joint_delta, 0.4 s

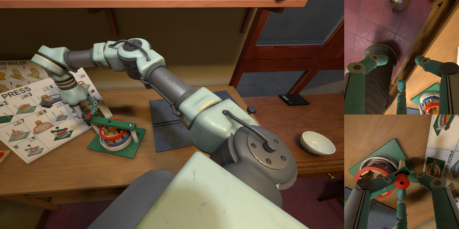R joints 100 15 -105 58 -107 102 -138, 626 -113 166, -1 1 -100, 85 -53 -2, 25, tips 0 -21 146, 21 11 146, -16 9 146. L joints 98 54 -84 106 -126 124 20, 472 296 218, 0 0 -100, 98 18 0, 60, tips 0 38 147, 33 -19 147, -33 -19 146. Torso joints 366. Base. Head -49 46. Camera 80 -59 582, 45 -53 -72, -76 -65 0

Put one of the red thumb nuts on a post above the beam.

R498502500508498497508485t500514494i485492493m512489493 L500500500499500500500499t500500500i500500500m500500500 B500500500
